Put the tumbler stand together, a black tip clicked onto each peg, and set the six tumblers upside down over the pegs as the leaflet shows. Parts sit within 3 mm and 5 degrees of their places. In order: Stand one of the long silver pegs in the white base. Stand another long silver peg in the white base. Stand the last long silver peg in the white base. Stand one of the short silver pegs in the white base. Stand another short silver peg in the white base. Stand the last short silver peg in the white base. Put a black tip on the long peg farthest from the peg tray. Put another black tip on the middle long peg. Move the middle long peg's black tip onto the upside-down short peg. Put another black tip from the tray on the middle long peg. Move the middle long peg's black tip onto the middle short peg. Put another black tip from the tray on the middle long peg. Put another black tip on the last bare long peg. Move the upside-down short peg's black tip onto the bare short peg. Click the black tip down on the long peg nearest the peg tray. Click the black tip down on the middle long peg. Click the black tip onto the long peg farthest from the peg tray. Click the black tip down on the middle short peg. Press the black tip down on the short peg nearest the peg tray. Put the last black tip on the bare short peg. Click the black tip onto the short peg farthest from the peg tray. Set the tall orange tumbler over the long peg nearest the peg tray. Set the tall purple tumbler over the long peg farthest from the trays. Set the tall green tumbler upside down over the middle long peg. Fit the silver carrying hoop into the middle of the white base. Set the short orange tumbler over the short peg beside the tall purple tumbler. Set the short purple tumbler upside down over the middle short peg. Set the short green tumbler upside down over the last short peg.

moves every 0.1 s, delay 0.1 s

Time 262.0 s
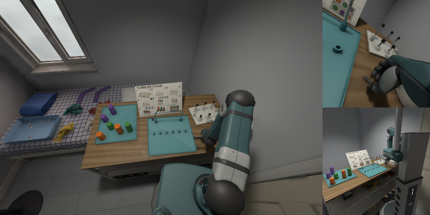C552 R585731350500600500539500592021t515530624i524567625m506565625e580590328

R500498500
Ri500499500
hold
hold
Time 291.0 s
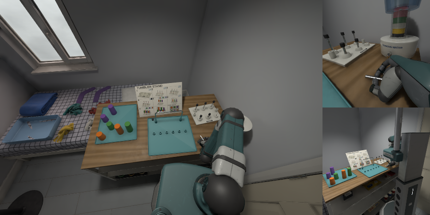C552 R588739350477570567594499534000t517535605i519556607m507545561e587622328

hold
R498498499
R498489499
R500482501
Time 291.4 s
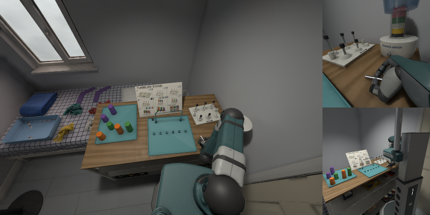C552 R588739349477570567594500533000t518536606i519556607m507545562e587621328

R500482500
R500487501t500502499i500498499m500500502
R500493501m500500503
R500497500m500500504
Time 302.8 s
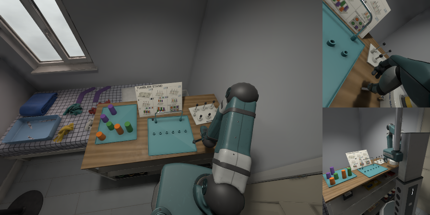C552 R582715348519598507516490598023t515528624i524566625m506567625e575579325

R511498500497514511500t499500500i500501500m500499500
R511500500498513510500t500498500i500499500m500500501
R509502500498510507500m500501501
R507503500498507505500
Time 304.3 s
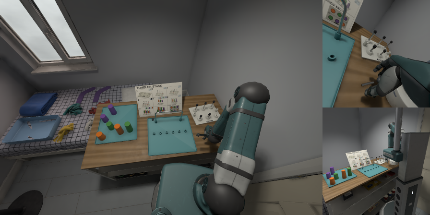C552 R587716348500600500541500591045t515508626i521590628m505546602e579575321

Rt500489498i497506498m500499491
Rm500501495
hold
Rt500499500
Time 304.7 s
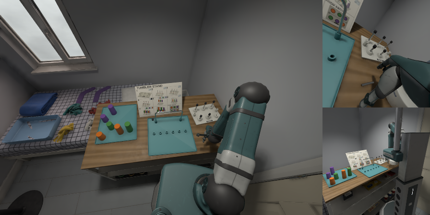C552 R587716348500600500541500591069t515489623i516604624m506543577e579575321

hold
hold
R502502501500497498500t500512501i499489501
R503505502500494495500t500513501
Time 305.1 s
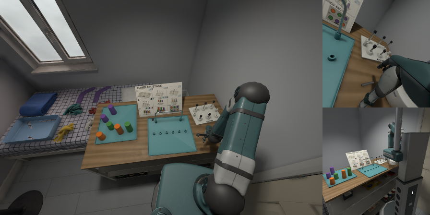C552 R587716348500600500541500591072t515488623i516605624m506544574e579575321

R504507502500490491500t500512501i500487500
R504508502501487488500t500508499i500488490
R504508502501486487500t500504498i500487485
R503507502501486487500t500506493i501489484
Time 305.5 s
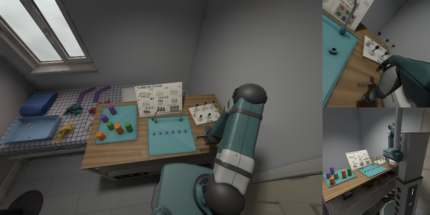C552 R589719349512599501528496596049t515502625i515588623m506544574e580579323

R503507502501487487500t501511486i502490491
R503507502500487487500t501510484i502490497
R503507501500487486500t501510487i501490499
R503506501501487486500t500510494i500495500
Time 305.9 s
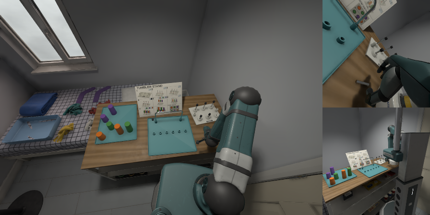C552 R591722350531595506507492599030t516514613i517573608m506544574e580585325

R502506501500487486500t501510498i500496500
R503507501500487485500t500504500
R504508501500488485500t500501500
R504508501500489485500t500502500
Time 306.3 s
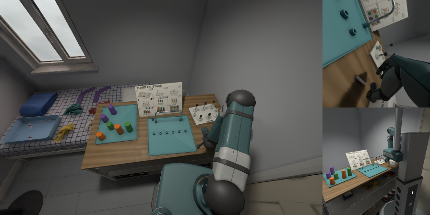C552 R593724351549586514486492599016t517524607i517567608m506544574e581591328

R504508502500489485500t500503500
R504508502500490486500t500501499i500498499
R504507501500493489500t501502498i501496498m500500497
R503506501500495492500t501501500i500500499m501500500
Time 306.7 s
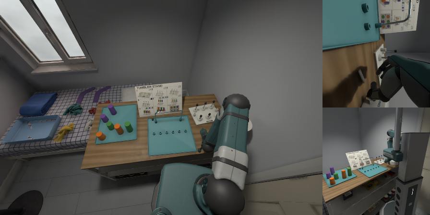C552 R596727352565573523468498595014t517526606i517566608m506544574e581601330

R502504501i500501500m500500501
R501502501500499498500
Ri500501501
hold
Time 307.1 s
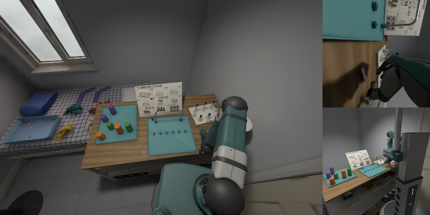C552 R597728352568569526464500593013t518527607i518566607m506544574e581603330

hold
R500507500
R500514500
R500518499
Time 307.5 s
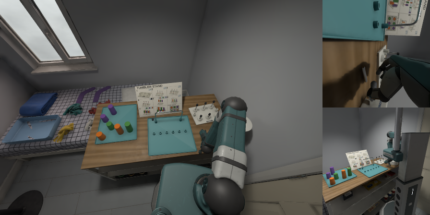C552 R597730353568569526464500593013t518527607i518566608m506544574e581604330

R501518500
R500516499
R500512500
R500507500
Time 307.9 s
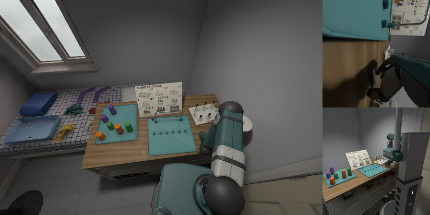C552 R597738352568569526464501593013t518527607i518566608m506544574e582611331

R499504500
R499503500500500500500
hold
hold
R500503499t501505500i500495500
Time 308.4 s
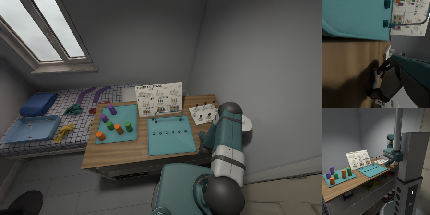C552 R597738353568569526464500593013t516527606i517566607m506544574e582613331

hold
hold
Ri501495500
Ri501495500
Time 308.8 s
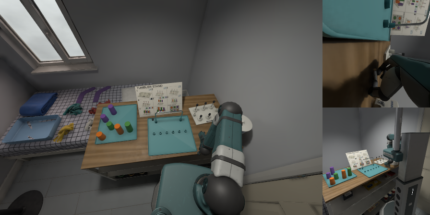C552 R597738353568569526464500593007t517532606i518564608m506544574e582613331

Rt501498500i501495500
Rt501496500i501495500
Ri501495500
Ri501495500
Rt500501500i500499499
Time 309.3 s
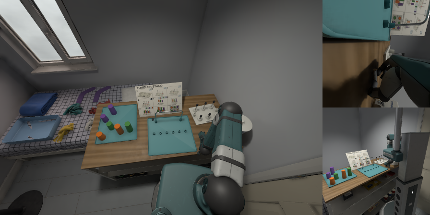C552 R597738353568569526464500593009t518529606i518562608m506544574e582613331

R501504498t500504499i500497498m500500498
Rt501506499i501495498m500500497
Rt501504499m500500497
Rm500500497
Rt501502500m500500497
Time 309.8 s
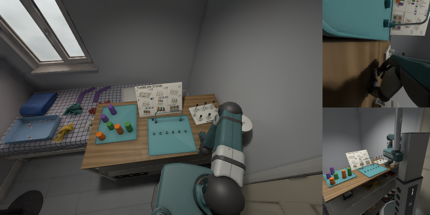C552 R597739353568569526465500593003t517533605i518559606m506544572e582613331

Ri500497500m500500497
Rt500502500i500496500m500500497
R500503499t501502500m500500497
R500503499499501501500m500500497
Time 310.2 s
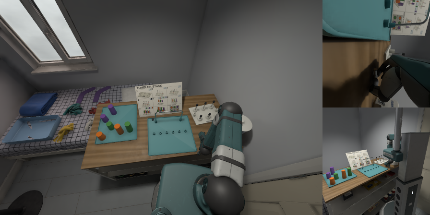C552 R597739353568569526464500593001t518535604i519558606m506544568e582613331

R500504499498502504500t501503500i501496500m500500497
R500505499497503506500m500500497
R501506498497504507500m500501498
R501506498497505508500t501504499
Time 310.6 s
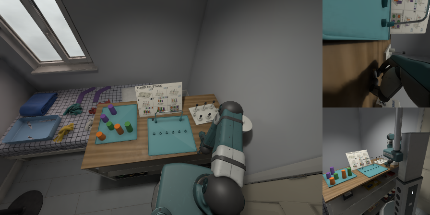C552 R597739353565572523467500594000t517536605i519557606m506544564e582611331

R501506498497506508500m500501499
R501506498497506508500
R501506498497506508500
R501506498497506508500
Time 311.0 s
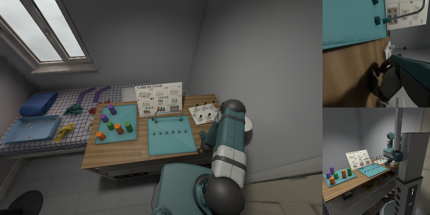C552 R597739353558580516475499597000t517536605i519557606m506545563e582607331

R501506498497506508500
R501506498498506507500
R501506498498507507500
R501506498498507507500
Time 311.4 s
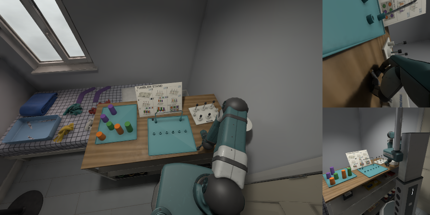C552 R596739353550586509484499599000t517535605i519557606m506545563e583604330

R502506498498507507500
R502506498498507507500
R502506498499507507500
R502506498499507507500
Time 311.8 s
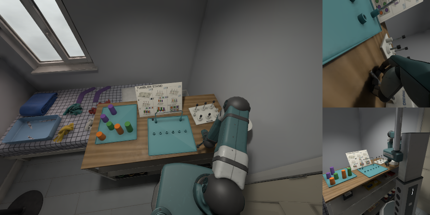C552 R596739353541591503494499600000t517535605i519556606m506545563e584602329

R502505498499507507500
R502505498499508507500
R503505498499508506500
R503505498500508506500
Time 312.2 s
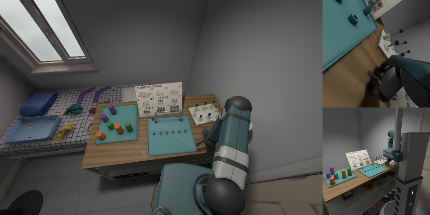C552 R596740352531595499505499600000t517535605i519556606m506545563e584601329

R503505498500508506500
R503505498500508506500
R503505498500508506500
R503505498500508506500
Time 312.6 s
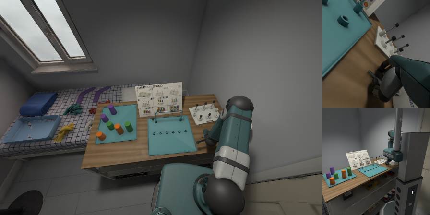C552 R596740352522597497516499599000t517535605i520556606m506545563e585600328

R503505498501508506500
R502505498501508505500
R502505498500507505500
R502504498500505504500
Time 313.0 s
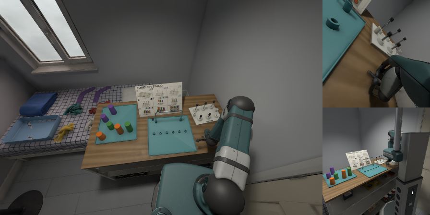C552 R596740352514599497527499596000t517535605i520556606m506545563e586600328

R502504498500503502500
hold
hold
R496502497
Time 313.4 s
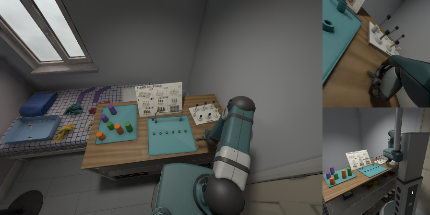C552 R596740352511599497532499595000t517535605i520556606m506545563e586599327

R490500495499498501500
R484501492499497500500
R481501492500496500500t500503499i500496498
R487504494500498501500
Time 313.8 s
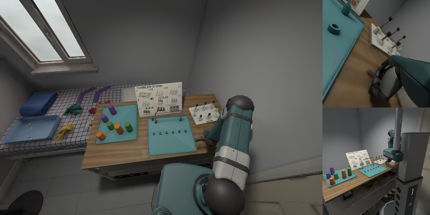C552 R592740350510599497530500595000t518536605i519557607m506545563e584599328

R495506497500501502500
R498506498500504504500
R498505498501507505500
R499505498501508505500
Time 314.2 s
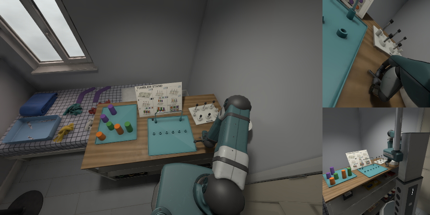C552 R589740349508600498531499595000t517536605i519556606m506545563e582600329

R500505498501508505500
R500505498501508505500
R500505498502508505500
R500505498502508505500
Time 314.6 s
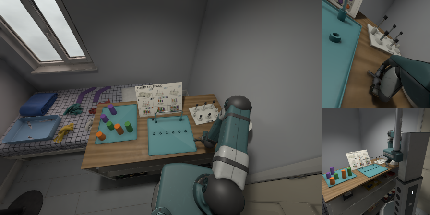C552 R588740349499600501543499590000t517536605i519556606m506545563e583600329

R501504497502509506500
R501504497502509506500
R501504498502508505500
R501504498503508505500
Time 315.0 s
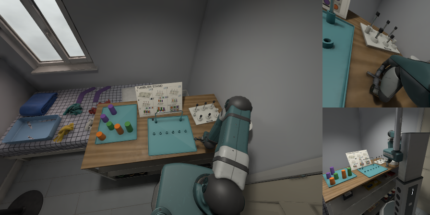C552 R588740349493600505553499585000t517536605i519556606m506545563e584601329

R501504498503509505500
R501505498503509505500
R500505498503508505500
R500505498504508505500
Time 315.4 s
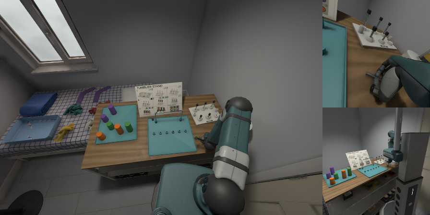C552 R588740349487598511563499578000t517536604i519556606m506545563e585602328

R499505498504508505500
R499505499504508505500
R498505499504508505500
R498505498505508505500
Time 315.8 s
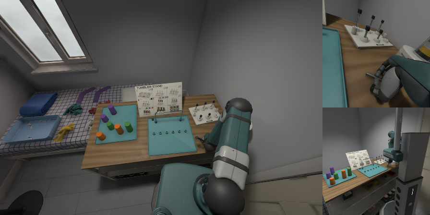C552 R588740349481596520572500569000t516537604i519556606m506545563e586604328

R499505498505508504500
R499505498505507504500
R499505499505507504500
R499505499506507505500
